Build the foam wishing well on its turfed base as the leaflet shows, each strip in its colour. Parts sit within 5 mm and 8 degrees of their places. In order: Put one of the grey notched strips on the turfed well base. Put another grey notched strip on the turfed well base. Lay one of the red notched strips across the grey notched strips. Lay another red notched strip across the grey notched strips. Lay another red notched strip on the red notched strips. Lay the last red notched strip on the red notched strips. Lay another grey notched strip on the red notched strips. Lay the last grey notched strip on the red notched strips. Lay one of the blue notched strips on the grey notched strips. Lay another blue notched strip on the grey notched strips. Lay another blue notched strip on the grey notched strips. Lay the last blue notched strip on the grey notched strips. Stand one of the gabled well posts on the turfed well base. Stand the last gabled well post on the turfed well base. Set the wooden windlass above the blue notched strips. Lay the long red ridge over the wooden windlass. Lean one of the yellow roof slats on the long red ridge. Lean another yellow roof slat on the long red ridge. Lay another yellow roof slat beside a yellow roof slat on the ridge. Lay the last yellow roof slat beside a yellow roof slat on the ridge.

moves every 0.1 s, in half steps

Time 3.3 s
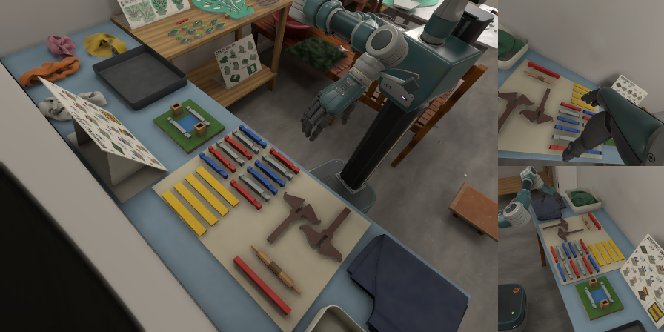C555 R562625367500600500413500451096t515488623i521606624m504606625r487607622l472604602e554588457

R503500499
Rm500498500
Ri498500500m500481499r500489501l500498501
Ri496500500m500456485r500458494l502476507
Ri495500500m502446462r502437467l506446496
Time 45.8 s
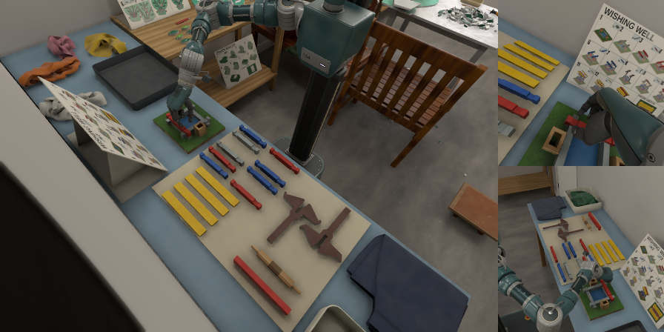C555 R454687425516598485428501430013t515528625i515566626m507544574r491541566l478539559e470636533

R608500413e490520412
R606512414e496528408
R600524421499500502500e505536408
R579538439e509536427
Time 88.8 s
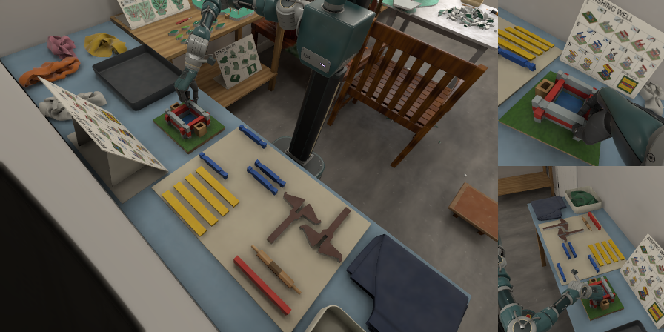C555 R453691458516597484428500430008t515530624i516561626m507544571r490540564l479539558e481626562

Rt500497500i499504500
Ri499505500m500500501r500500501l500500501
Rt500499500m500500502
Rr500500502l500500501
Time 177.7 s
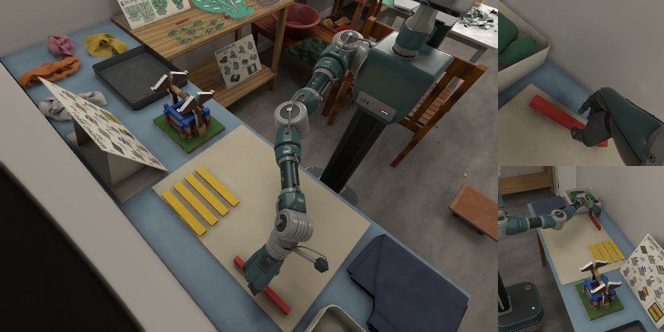C555 R521694285500600500431500428017t515525625i515569625m506543574r490540566l478540559e544639387

R505512503501500503500t500504499m500500499l501500500e506498496
R505522504t500502500i500498500m500501500e507498494
R502526501e511502494
R502524501
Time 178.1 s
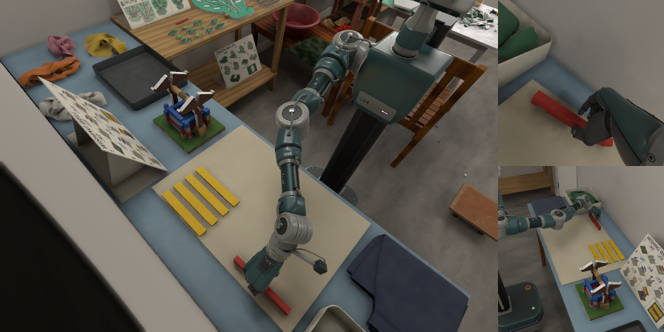C555 R521699285499600500431500428014t515527625i515567626m506544574r490540566l479540559e545639386

R504514502
R504506502
hold
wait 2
Rt500506500i500495500
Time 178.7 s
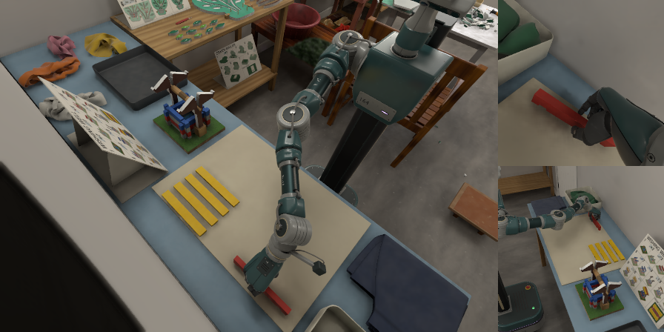C555 R521700285499600500431500428014t515527625i515567626m506544574r490540566l479540559e545640386

hold
Rt500505500i501494500
Rt500505500i501494500
Rt500505500i501494500
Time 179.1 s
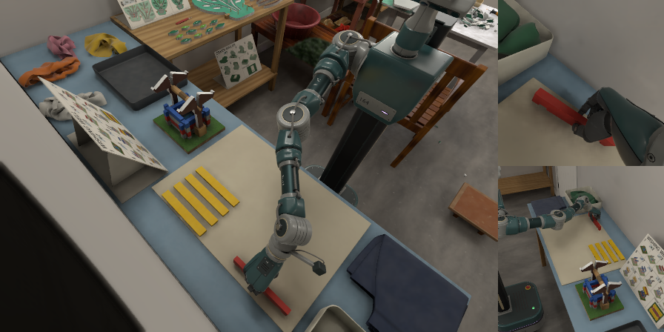C555 R521700285499600500431500428005t515533625i516561626m506544574r490540566l479540559e545640386

Rt500503499i500497499m500499499
R501486507m500499498r500500499l500500499
R497464516r500500498
R484444539i500498499m500500498l500500499
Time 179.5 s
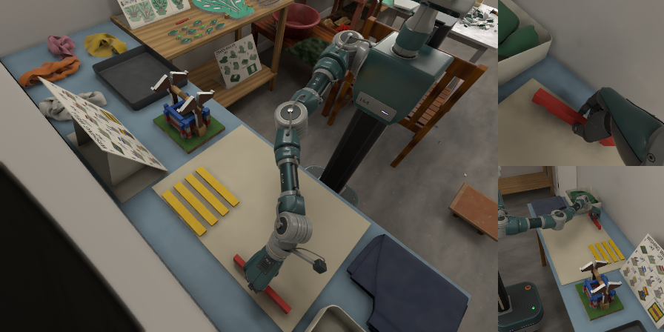C555 R521697286499600500431499428004t515533625i516561626m506543573r490540565l479540558e543639388

R469436572
R456436599
R452440614e410482608
R451444621e421476609
